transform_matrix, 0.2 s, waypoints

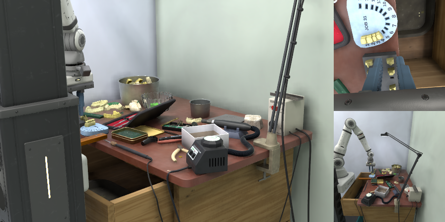R 264 -289 56, 0 0 -100, -7 100 0, 21. Base. Camera -1098 339 469, 78 -56 -27, -58 -81 -2
matrix: -0.997 -0.075 0.000 0.264 -0.075 0.997 0.000 -0.289 0.000 0.000 -1.000 0.056; gripper: 0.021
base: 0.000 0.000 0.000

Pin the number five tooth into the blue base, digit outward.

matrix: -0.997 -0.074 0.000 0.264 -0.074 0.997 0.000 -0.288 0.000 0.000 -1.000 0.047
